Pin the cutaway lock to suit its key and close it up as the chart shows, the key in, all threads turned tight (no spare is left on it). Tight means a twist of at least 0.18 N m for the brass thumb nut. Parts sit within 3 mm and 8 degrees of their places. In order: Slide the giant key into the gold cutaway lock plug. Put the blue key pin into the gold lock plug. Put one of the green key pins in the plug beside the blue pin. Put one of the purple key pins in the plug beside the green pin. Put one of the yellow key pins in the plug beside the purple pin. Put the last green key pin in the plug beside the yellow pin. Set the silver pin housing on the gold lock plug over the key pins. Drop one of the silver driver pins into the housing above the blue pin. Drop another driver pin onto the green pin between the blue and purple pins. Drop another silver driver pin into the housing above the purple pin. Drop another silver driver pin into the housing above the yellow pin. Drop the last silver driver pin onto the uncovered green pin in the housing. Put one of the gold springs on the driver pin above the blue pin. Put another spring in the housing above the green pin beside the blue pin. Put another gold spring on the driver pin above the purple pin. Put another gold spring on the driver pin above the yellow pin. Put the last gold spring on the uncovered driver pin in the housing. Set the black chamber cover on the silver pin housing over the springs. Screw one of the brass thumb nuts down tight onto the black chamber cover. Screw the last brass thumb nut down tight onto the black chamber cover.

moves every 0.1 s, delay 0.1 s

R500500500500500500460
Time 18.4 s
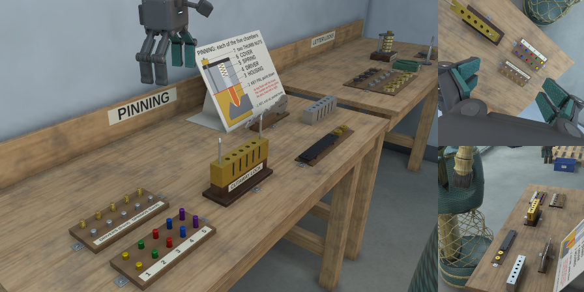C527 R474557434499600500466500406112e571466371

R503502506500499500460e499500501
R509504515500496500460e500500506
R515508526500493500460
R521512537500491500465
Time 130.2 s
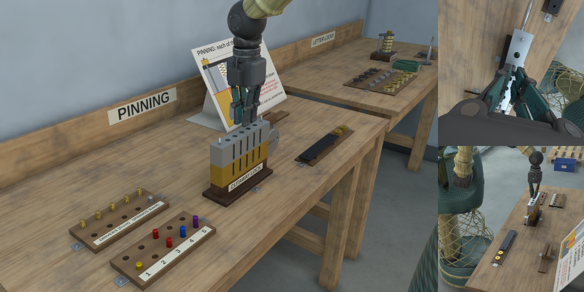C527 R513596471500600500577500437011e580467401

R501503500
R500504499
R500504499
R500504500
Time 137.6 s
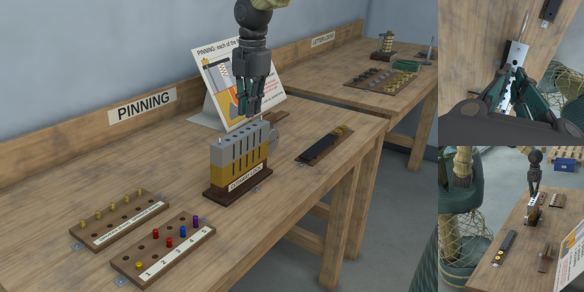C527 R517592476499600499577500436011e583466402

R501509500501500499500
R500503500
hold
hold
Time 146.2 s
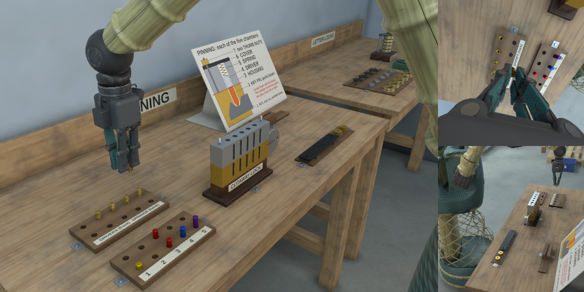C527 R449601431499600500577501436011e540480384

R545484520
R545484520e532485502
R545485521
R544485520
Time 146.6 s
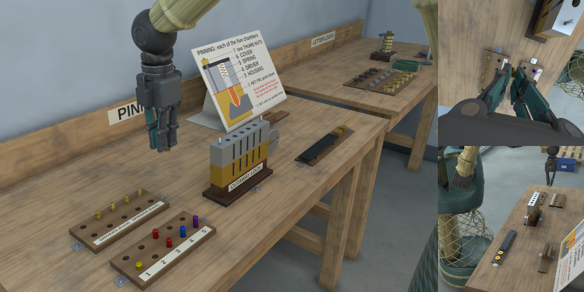C527 R469594441499600500577500437011e556472388

R544486520
R545489521
R543493520
R535502516e519496503
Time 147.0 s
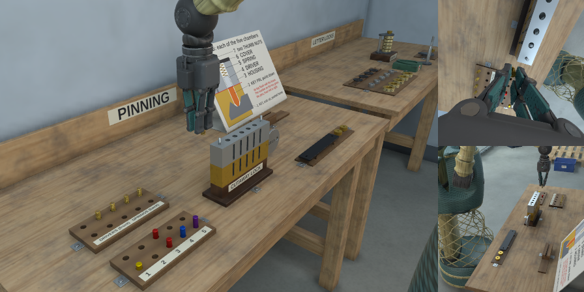C527 R489589450499600500577500437011e572467391

R525511512
R513515506
R504514502
R500508500
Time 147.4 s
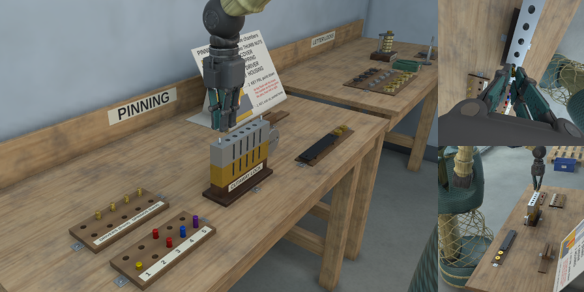C527 R500591456499600500577500437011e577466394

hold
hold
R500499499500501500500
hold
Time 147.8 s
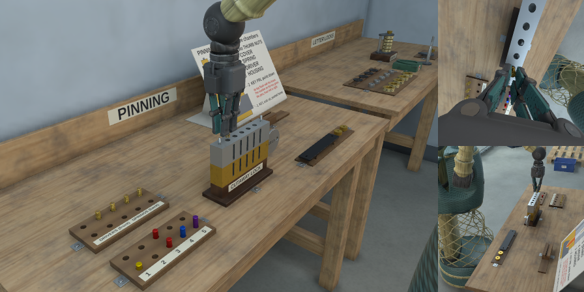C527 R500594456500600500577500437011e576467394

R500500500
R500501499
R500503499
R500504499
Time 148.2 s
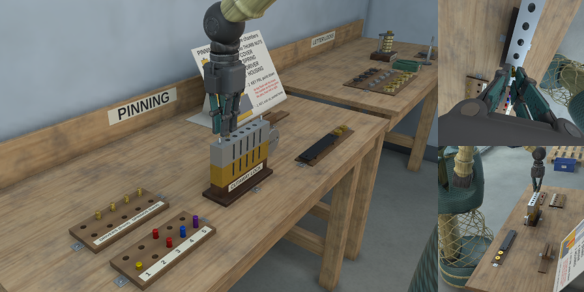C527 R500594456500600500577500436011e576467394

R500504499
R500504500
R500505500
R500505500
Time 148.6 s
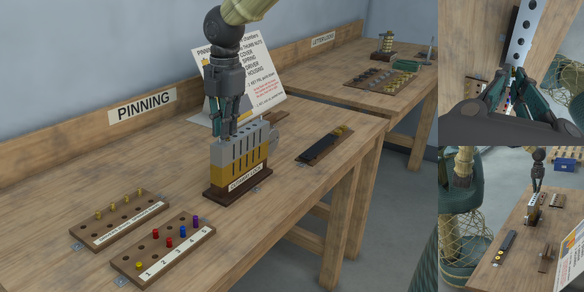C527 R500596456500600500577500436011e575467395

R500504499
R500504499
R500504500
R500504500
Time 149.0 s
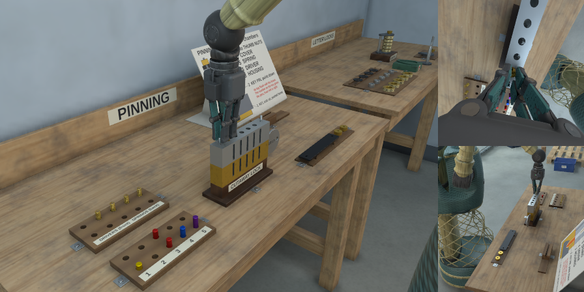C527 R500599455500600500577500436011e574467396

R500504500
R500502499
hold
hold
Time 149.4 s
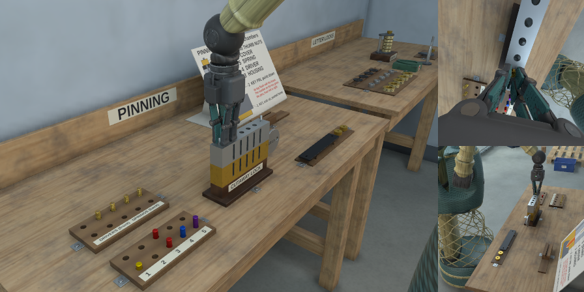C527 R500600456500600500577500436011e573468397

R500500500
R500500500500500500509
hold
hold
hold
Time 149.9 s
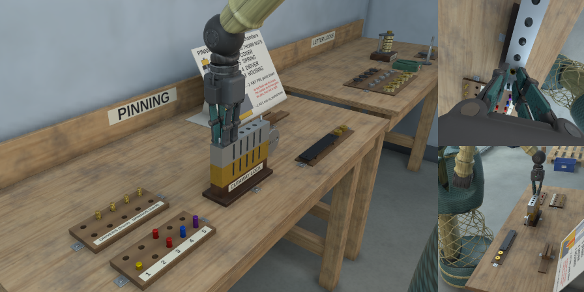C527 R500600456500600500577500436020e573468397

R500498500
R500489500
R500479499500500500507
R496471497e509495486
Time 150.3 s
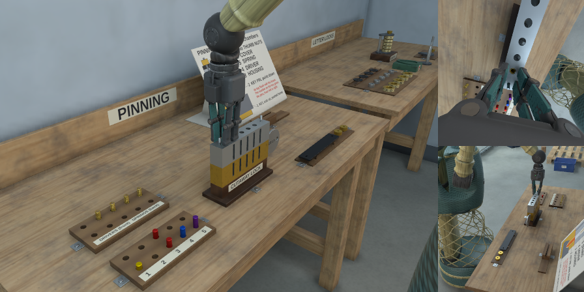C527 R500600456500600500577500436020e574467396

R490470495
R475481490
R462496485
R454508483
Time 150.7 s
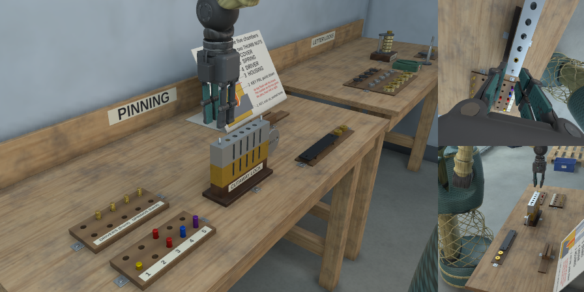C527 R495587453500600500577500436027e576466391

R453514482e462511496
R455517482e461513495
R456519482
R456521482
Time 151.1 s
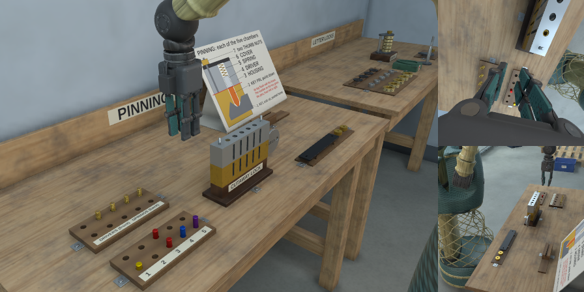C527 R475592445501600500577499436027e559471388

R456523482
R456523482
R456523482
R456524483e463522495
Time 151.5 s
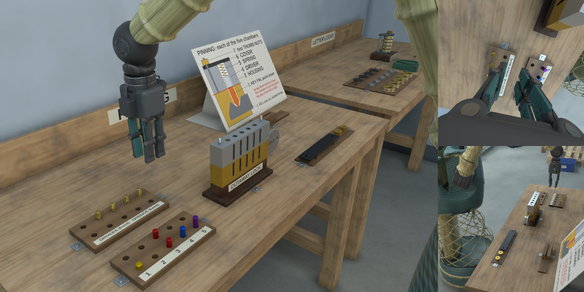C527 R456601437501600500577499436027e543479388

R458525484
R459527484
R461529484
R467530487
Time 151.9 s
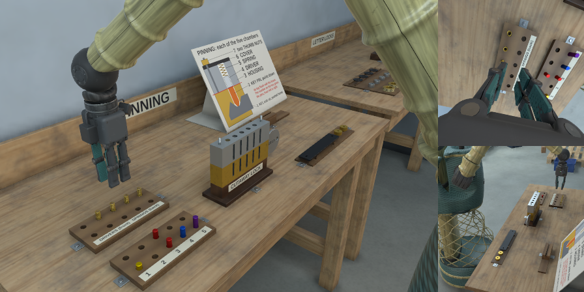C527 R437612430501600500577499436027e527489386

R476528490
R487523495
R496517498
R500508500
